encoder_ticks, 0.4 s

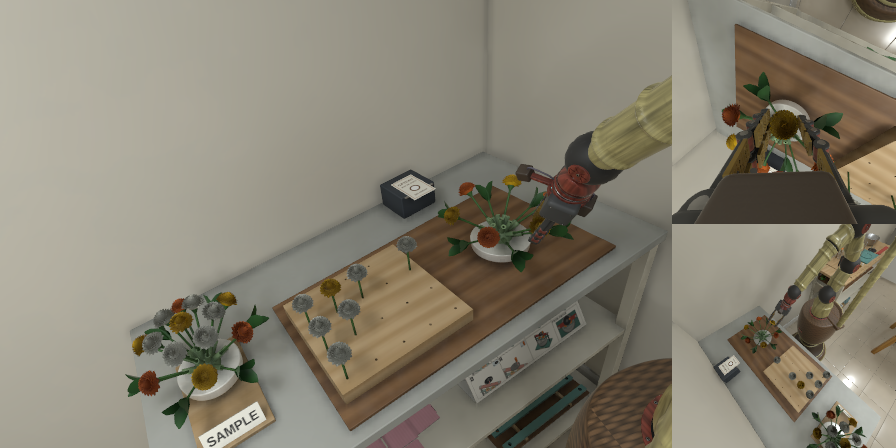R joints -2 -26 39 125 -23 13 162, 471 -7 140, 50 -7 -86, -56 73 -39, 44. Torso joints 118. Base. Camera -161 455 761, 81 -5 -59, -21 -96 -20
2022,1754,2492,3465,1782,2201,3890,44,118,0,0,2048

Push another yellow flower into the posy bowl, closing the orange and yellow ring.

2022,1755,2493,3464,1781,2201,3890,55,118,0,0,2048
